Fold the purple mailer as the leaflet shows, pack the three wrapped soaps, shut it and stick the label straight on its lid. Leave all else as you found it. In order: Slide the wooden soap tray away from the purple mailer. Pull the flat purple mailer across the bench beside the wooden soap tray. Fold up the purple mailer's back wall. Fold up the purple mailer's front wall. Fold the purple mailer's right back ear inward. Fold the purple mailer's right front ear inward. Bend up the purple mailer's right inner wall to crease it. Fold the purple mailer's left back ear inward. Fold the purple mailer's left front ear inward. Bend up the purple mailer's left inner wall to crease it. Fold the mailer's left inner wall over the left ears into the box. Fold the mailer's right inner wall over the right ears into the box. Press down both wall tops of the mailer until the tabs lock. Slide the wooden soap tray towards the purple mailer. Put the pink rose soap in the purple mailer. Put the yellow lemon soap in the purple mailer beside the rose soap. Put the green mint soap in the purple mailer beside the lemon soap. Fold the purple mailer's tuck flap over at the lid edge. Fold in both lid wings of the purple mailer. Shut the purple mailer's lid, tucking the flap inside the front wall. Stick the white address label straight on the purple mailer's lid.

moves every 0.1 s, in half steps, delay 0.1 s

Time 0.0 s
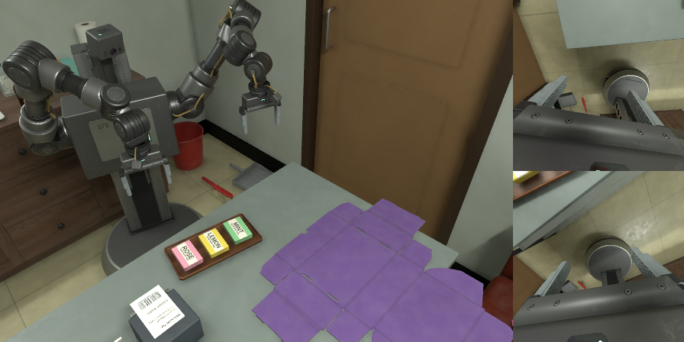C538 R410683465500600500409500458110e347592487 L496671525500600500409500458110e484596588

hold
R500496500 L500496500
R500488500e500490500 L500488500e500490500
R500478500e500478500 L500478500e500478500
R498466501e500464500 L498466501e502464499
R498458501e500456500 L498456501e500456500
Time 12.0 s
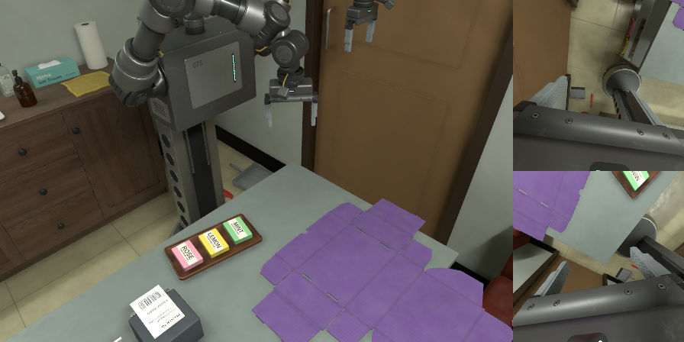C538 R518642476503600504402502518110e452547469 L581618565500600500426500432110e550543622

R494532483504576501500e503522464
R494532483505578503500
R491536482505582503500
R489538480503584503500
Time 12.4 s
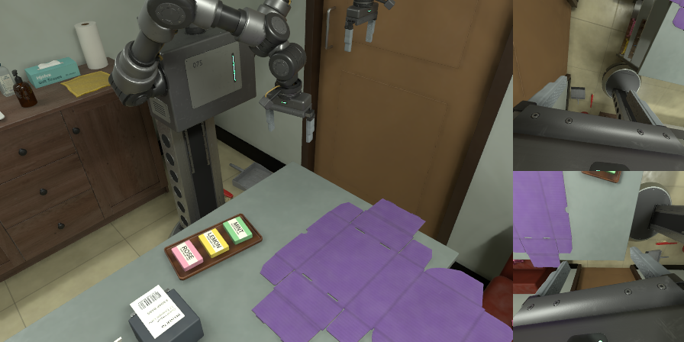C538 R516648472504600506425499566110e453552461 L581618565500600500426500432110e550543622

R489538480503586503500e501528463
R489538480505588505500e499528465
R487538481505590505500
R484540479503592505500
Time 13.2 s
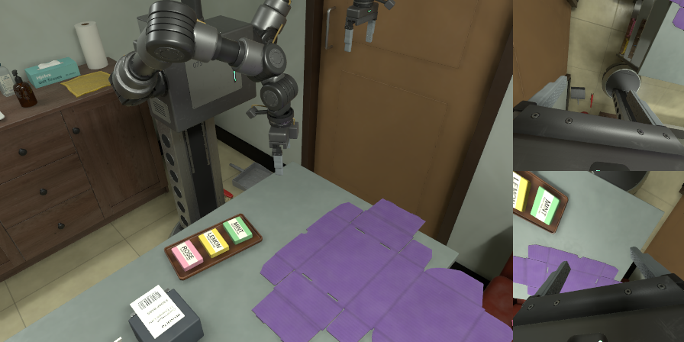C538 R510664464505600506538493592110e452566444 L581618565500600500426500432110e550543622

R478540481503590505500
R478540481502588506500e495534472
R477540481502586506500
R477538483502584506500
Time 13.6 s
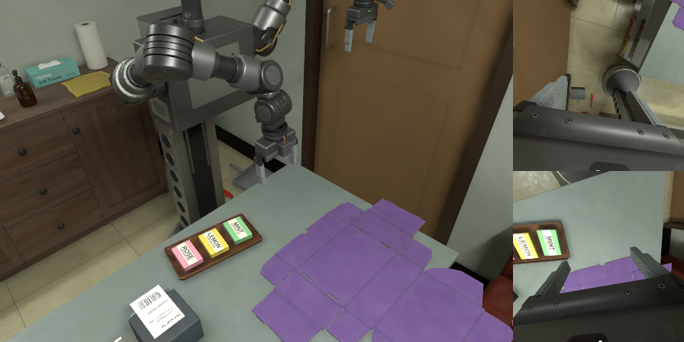C538 R506673460504600505585494553110e451573438 L581618565500600500426500432110e550544622

R477536483502582506500
R477536483502580506500
R475534484499576504500
R476532486499572504500
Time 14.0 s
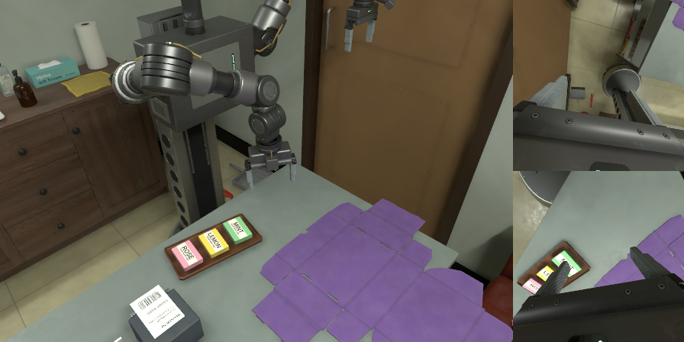C538 R501680457503600504600497500110e449581433 L581618565500600500426500432110e550543621

R478530487499570504500
R478528487499566504500
R478528487499560502500
R480526489499556502500
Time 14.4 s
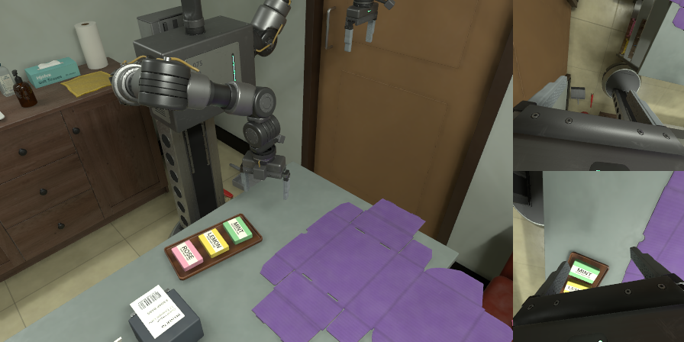C538 R497686454502600502590499456110e447587429 L581618565500600500426500432110e550543621

R481522490499552502500
R483520492499546502500
R484518494501540502500
R486516493501536502500e490524486
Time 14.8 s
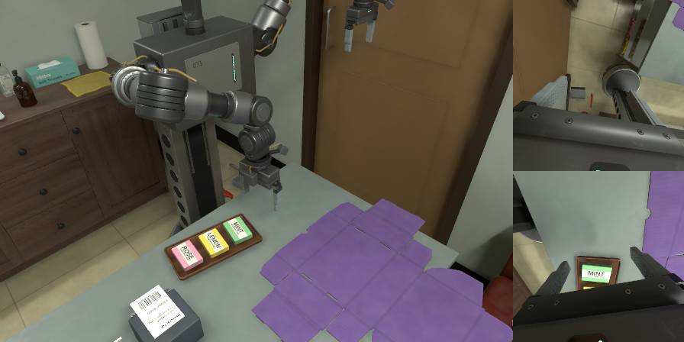C538 R494690453501600501570500429110e446591426 L581618565500600500426500432110e550543621

R488512493498532501500e493522489
R488510495498526501500
R491508496498520501500
R495506497500514500500
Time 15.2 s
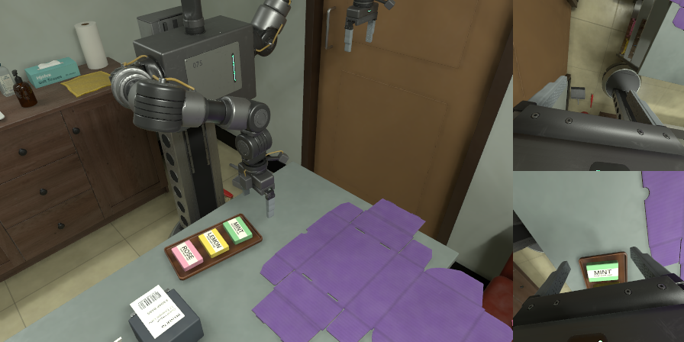C538 R491692451500600500555500417110e444594424 L581618565500600500426500432110e550543622

R498504499500508500500
R498502501500504500500
hold
hold
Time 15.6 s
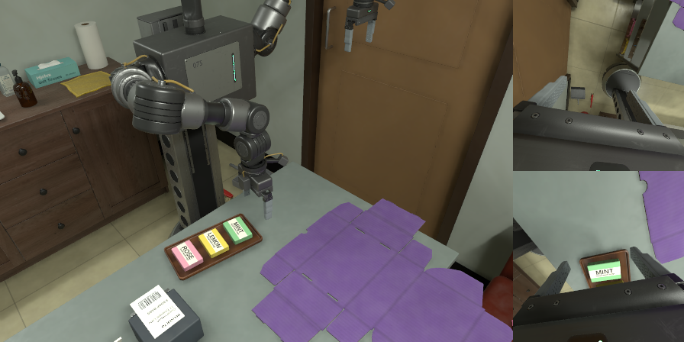C538 R491693451500600500552500415110e444595424 L581618565500600500426500432110e550543622

R500500500
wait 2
L503500503
L509502512496500499500
L518504522493502498500
L528508534491504496500e500518546
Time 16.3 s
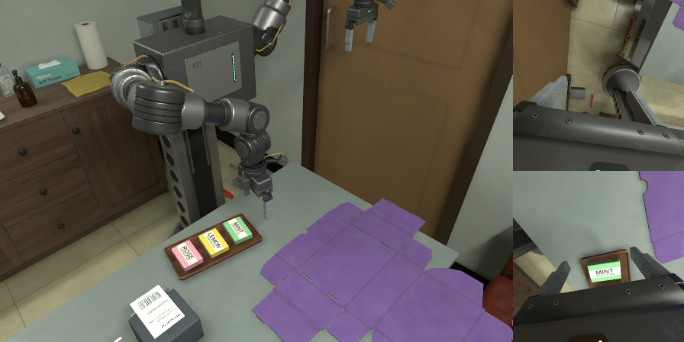C538 R491693451500600500552500415110e444595424 L582619566500600498426499432110e550545625

L536512542488504493500e498524556
L540518550483506492500e498536571
L544526557481508492500e500548579
L547538562481510492500e503560582
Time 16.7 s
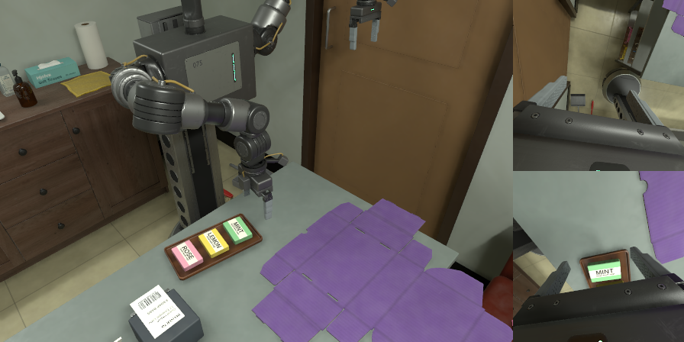C538 R491693451500600500552500415110e444595424 L589622575504599489424496435110e550552638

L547552560481512490500e505572583
L545566554481514490500e509584582
L542578543480518489500e514596577
L537590530480522489500
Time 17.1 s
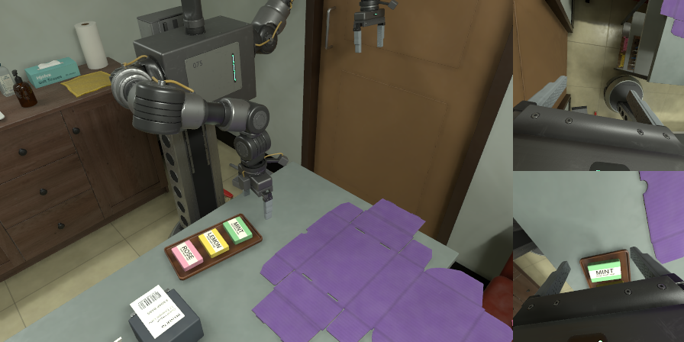C538 R491693451500600500552500415110e444595424 L599633587508596474418492443110e552568654

L532602510482528488500
L526610487482532486500e535624538
L518612464483536484500e542630520
L509608440487540483500e548626502
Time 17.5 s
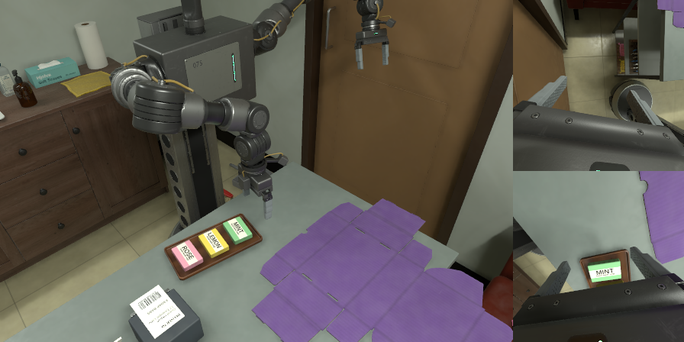C538 R491693451500600500552500415110e444595424 L605653587510591460408493462110e558593663

L502604421491544480500e553614480
L497594402492548477500e558604462
L490580389493550475500e559588447
L486568382495552472500e558578437
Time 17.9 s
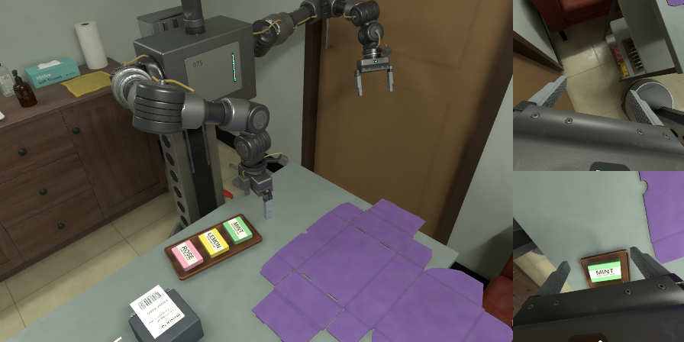C538 R491693451500600500552500415110e444595424 L605673571508587451400505493110e570614656

Re500502500 L479554381498552469500e555560426
L478540384500550469500e555540419
L477526388502550467500e550526415
L478520398504546466500e542518423
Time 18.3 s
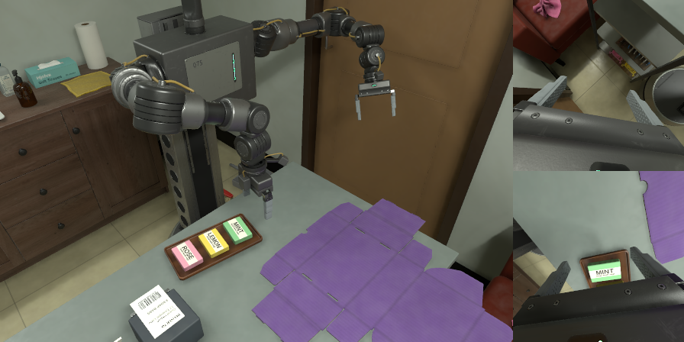C538 R491693451500600500552500415110e444595424 L602684547507584447407525528110e581623640

L479512410502542468500e535510427
L484504424503538470500e530496432
L485500436503534472500e524488442
L489496449504526476500e518488452
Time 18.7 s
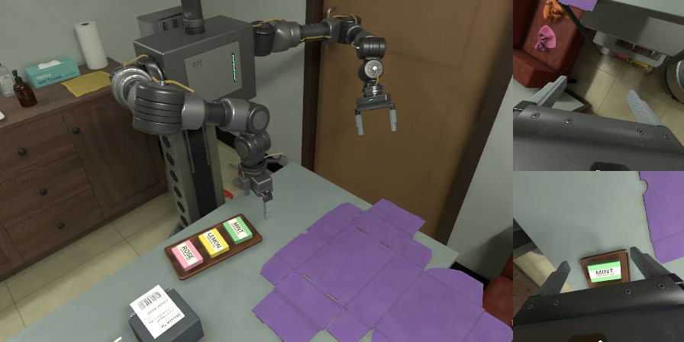C538 R491693451500600500552500415110e444595424 L598686530510584446427543553110e587623626

L490496461503520481500e513492462
L493498473503514487500e509496473
L498500484502508491500e506498484
L498498492501504496500e503494489
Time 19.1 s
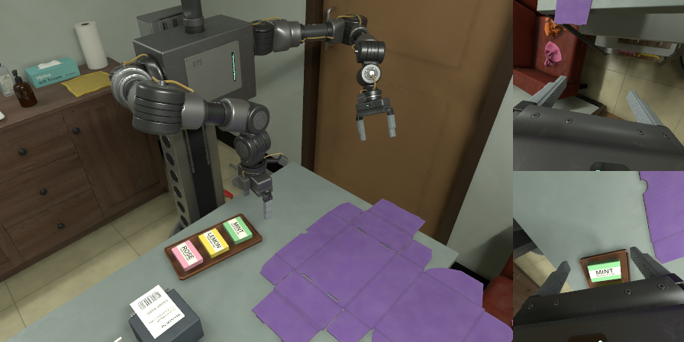C538 R491693451500600500552500415110e444595424 L596686522513584447440549563110e589622620

L499498498e501494498
hold
hold
hold
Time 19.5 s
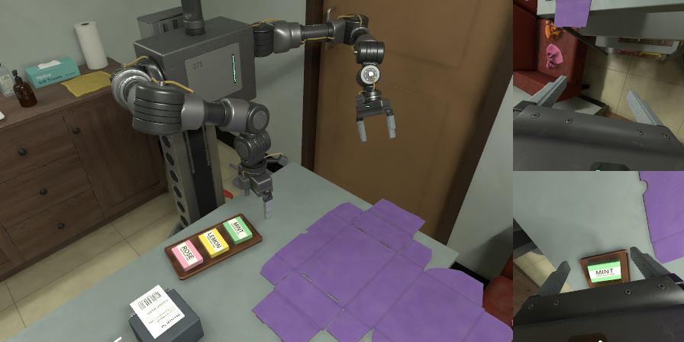C538 R491693451500600500552500415110e444595424 L596685522514584447442550564110e589621620

R498542499500500500460
R495582497
R495592497e517564495
R497572497
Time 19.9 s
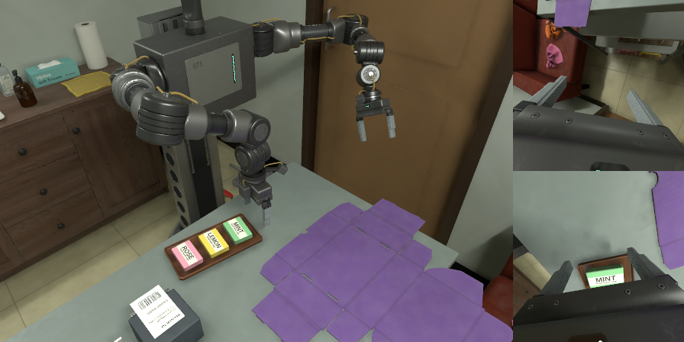C538 R490705451500600500552500415086e446604423 L596686522513584447442550564110e589621620

R490540494500500500500
R481516492
R480500489
R482498488
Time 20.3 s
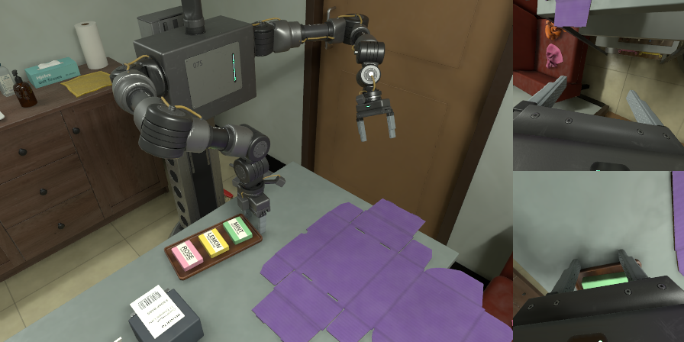C538 R488710450500600500552500415070e444608422 L596686522513584447442550564110e589621620

hold
R495498497
hold
hold
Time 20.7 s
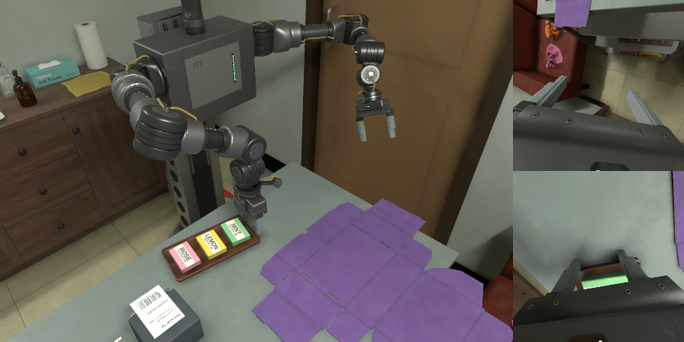C538 R486710449500600500552500415070e443608421 L596686522513584447442550564110e589621620

hold
R487500491
R472500478
R454500465
R441500456
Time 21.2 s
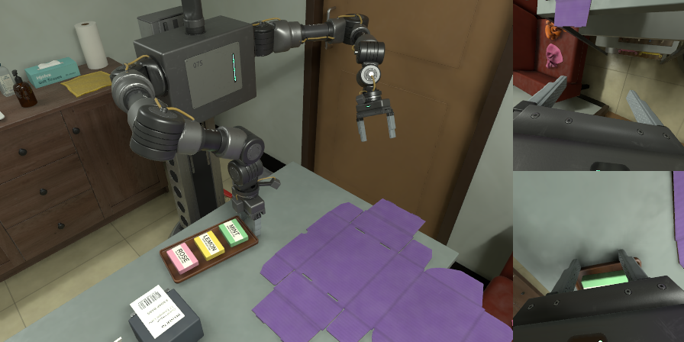C538 R483710446500600500552500415070e437608419 L597686522513584447442550564110e589621620

R435500449e430492477
R434500447
R435500451
R436500453 L502502493500500500460
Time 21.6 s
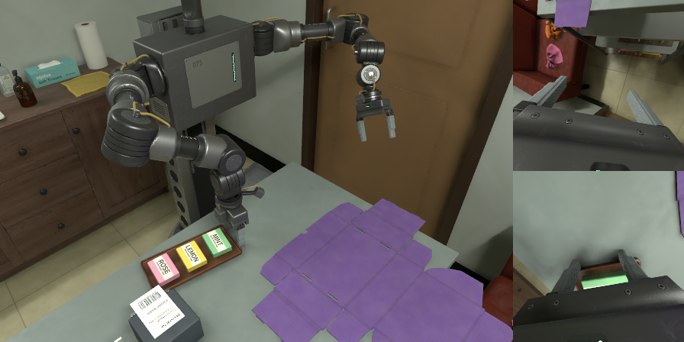C538 R470710436500600500552500415070e422607414 L596685522513584447442550564110e589621620

R443500457 L514504457500496492460
R456500466e440516491 L523506415500492485460
R471502475 L523508391500490484460
R481496482 L521508383500492484460
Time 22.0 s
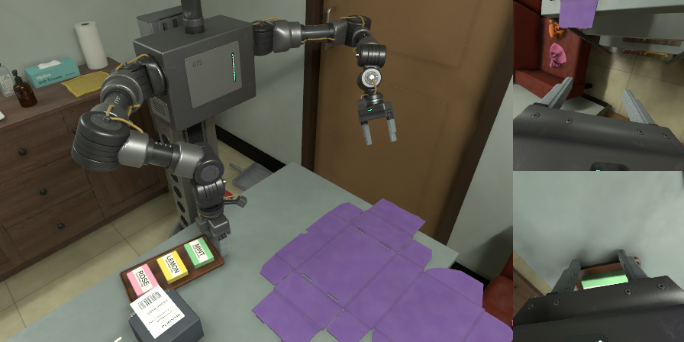C538 R460710428500600500552500415070e410609412 L599687511520583447443554562076e592623605

R503456495 L515504382498492486460
R523418502498500499460 L511502383498494486460
R550424477490498494460 L507502384498494486460
R570456443483496490460 L507504384499494488500
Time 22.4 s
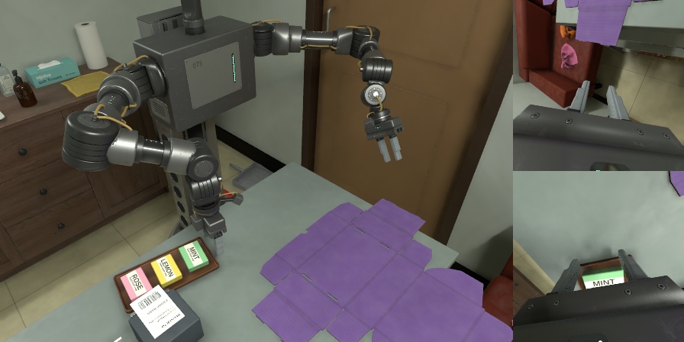C538 R462700427501600499552498415068e409602413 L602688488530580448445559559018e591625581

R580484417478494487460e539486506 L506506381499494488500
R582494410478494485460 L508506380499494488500
R584494410475494484468 L506506381497494488500
R583496412475494484500 L507508384497494488500
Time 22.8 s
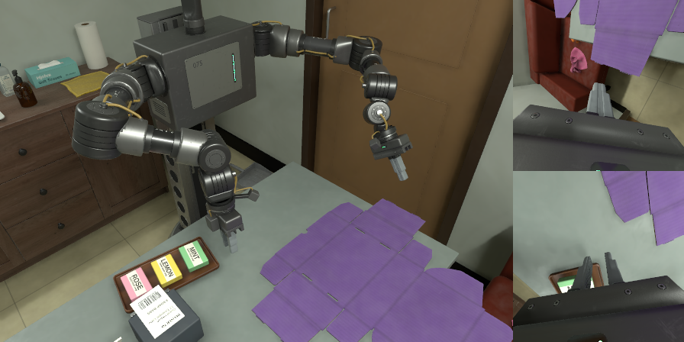C538 R477696411510598485554482418010e417601414 L604689464539577450448563557000e585626558

R584496412475494482500e538514504 L509512384499494488500
R584498410475494482500e541514506 L511516385498492486500
R583498408475494484500e543516507 L510518390498492486500
R584498410475494484500e548524508 L509518400497494488500
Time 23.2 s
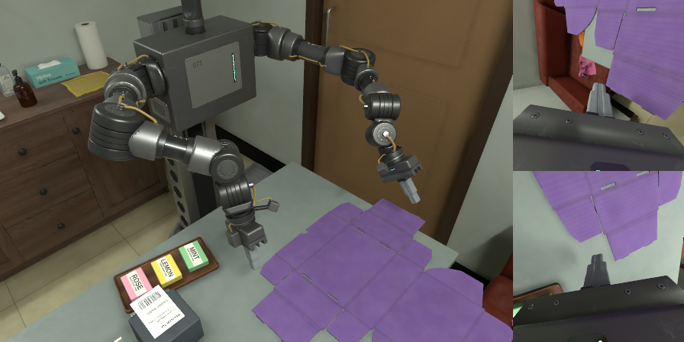C538 R494695393522593470555463425000e425604415 L606692442547573451450568554000e571629535

R586496411473494484500e548528510 L507510432498496492500
R584496412473494482500e546532511 L505504466
R584496412475494482500e549538512
R583496412475494484500e554542517 L501500498
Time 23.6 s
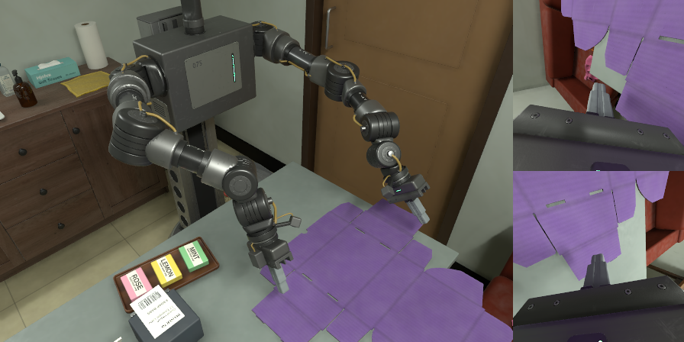C538 R511695375533584456552445435000e435610418 L607694430551571452452570553000e559631523

R579496415475494484500 L502500499499500498500
R571498424478496485500
R548498446485498489500e533546516
R526498473490498494500 L498498501
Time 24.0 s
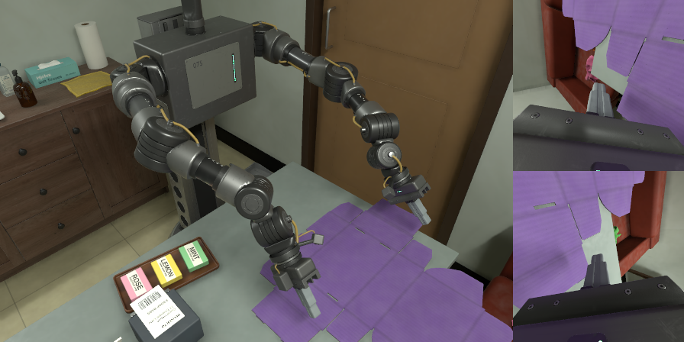C538 R526694359542573446548432445000e445619422 L607694429552571451453571552000e559631523

hold
R501500498
hold
hold
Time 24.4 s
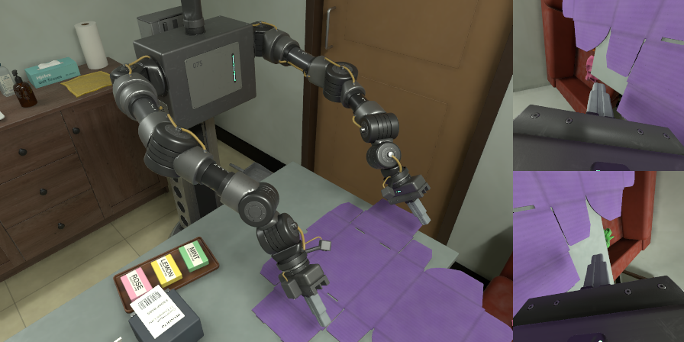C538 R528694357544571444548429448000e446620422 L607694429552571451453571552000e559631523

hold
R502548501 L500546500
R504588501 L500588500
R505590503 L500590500
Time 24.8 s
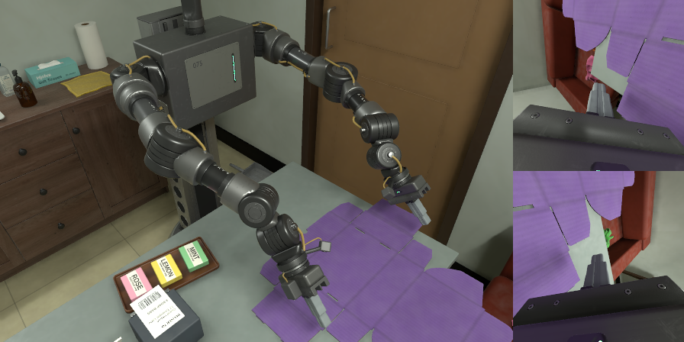C538 R528699357544571444548429448000e448627424 L607699430552571451452571552000e556636522

R504550501 L499550498
R497518513 L488518503
R492502525 L478502510
R489498536502500501500 L473500522501500502500
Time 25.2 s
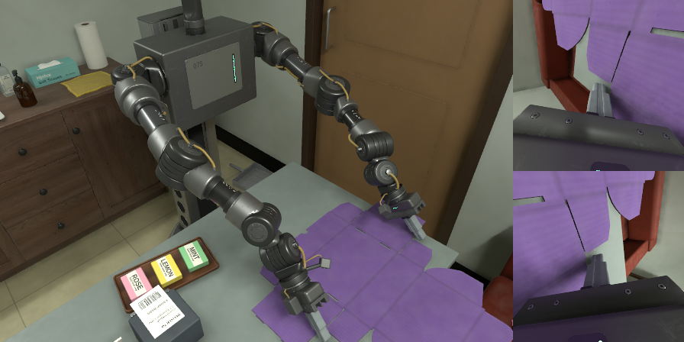C538 R528709359544571444548429448000e448631424 L606709429552570451453571552000e555640522

R483500544 L471500532503500503500e549486539
R477502556505500505500 L471502547505500505500
R470504566508500506500e468470481 L466504561508502506500
R463504574510500508500e469470483 L465504573508502508500
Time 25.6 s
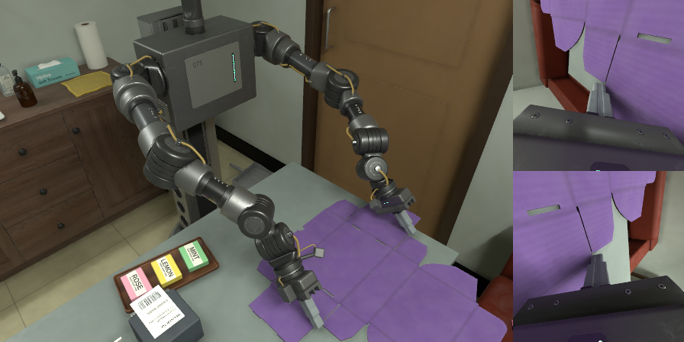C538 R524708368542572445549431446000e442626420 L600708437551572453451569553000e566638531

R461504580511500510500e471470485 L463506580511500510500
R460504583511500510500e474476488 L462506582511500510500
R459504581511500510500e479478489 L459506581511502510500
R457504581511500510500 L459506581513502511500
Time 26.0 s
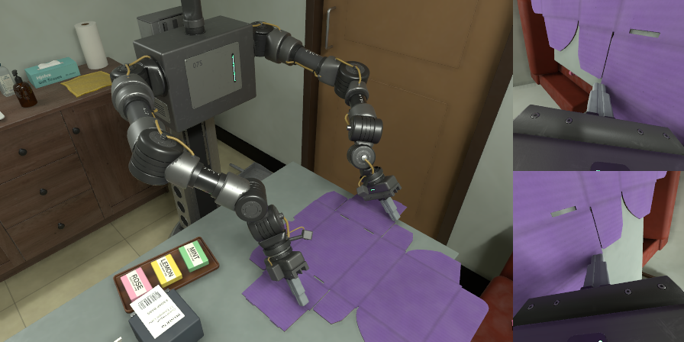C538 R517709383538578450552437442000e436621418 L593708452546577456448564557000e575637543

R457504581511500510500 L459506581513500511500
R455504582511500510500 L457506581511500510500
R455504580511500510500 L459506581511500510500
R455504580511500510500e498488499 L457506580513500509500e515494527
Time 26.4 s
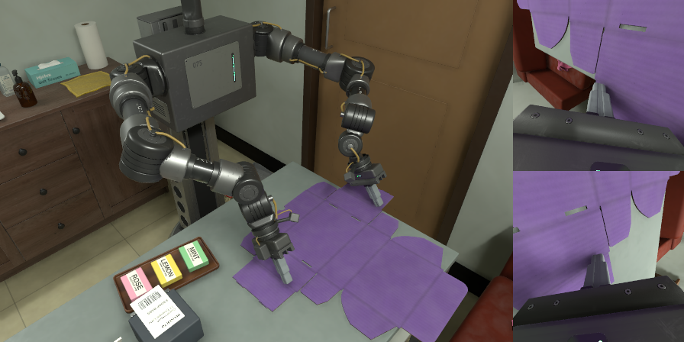C538 R508709400534583455555444438000e433618416 L584709468541583461445556561000e580638551

R454504578511500510500e502486501 L456506578513500509500e516482523
R454504578511500510500 L454506576511500510500e515468517
R452506579511500510500 L452506577511500510500e513456511
R452506577511502510500 L452504577511502510500e513446509
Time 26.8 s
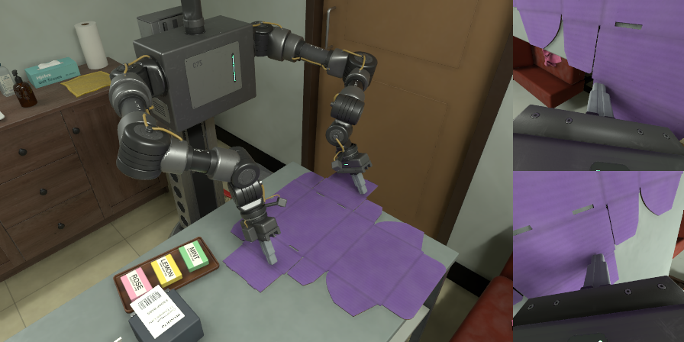C538 R499709415529587461558451435000e433616416 L575709483536587467442549565000e583632555

R447506576511502510500 L451504575511502510500e509444504
R445506576511500510500 L449504573511500510500e503448497
R445506574511500510500 L446504572513500509500e499448488
R444506572511500512500 L446504570513500509500e495446481
